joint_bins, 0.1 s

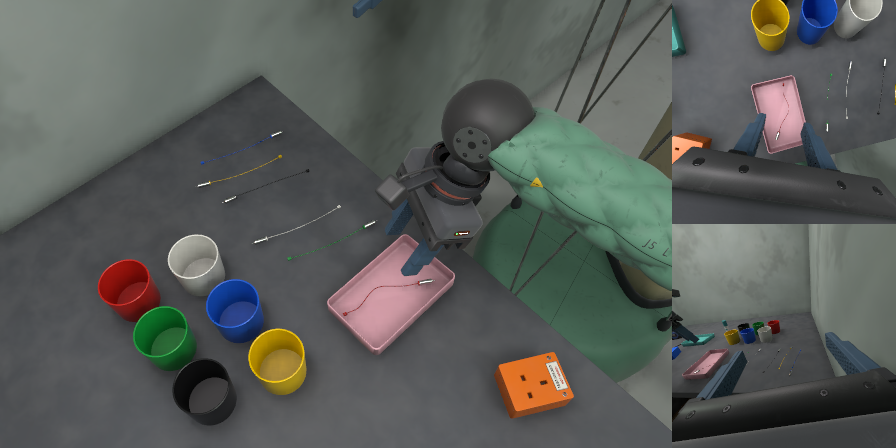R joints -17 15 -9 119 77 -31 111, 592 -115 997, 74 67 -7, 67 -73 9, 110. L joints -5 43 -22 128 20 -87 50, 541 314 937, 36 7 -93, 20 -98 0, 50. Torso joints 930. Camera 626 679 1577, -1 -54 -84, -99 9 -5

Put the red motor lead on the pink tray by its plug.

128 128 128 128 128 128 128 255 126 129 128 131 128 126 129 116 128
